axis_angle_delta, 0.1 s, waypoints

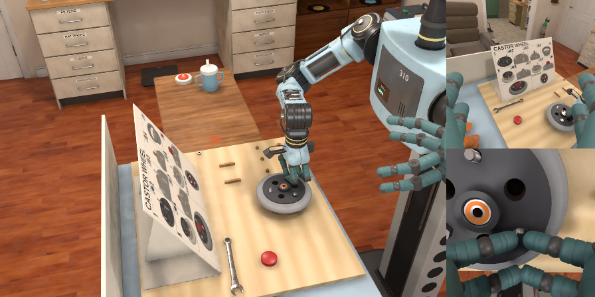R 357 -37 56, 0 0 -100, 3 -100 0, 3, tips 19 -10 108, 19 10 108, -19 6 108, -19 -6 108. L 334 346 445, 78 -56 -28, -55 -83 11, 112, tips 19 66 131, 19 -66 131, -19 -66 131, -19 66 131. Base. Camera 721 883 942, -14 -78 -62, -98 21 -4

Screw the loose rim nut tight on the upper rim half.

right position: 0.0 0.0 0.0; gripper: 1.4; thumb: 0.0 -0.6 0.0; index: 0.0 0.5 0.0; middle: 0.0 0.5 -0.1; ring: 0.0 -0.5 -0.1
left position: 0.0 0.0 0.0; rotation: 0.71 -0.71 0.02 0.1
base: 0.0 0.0 0.1
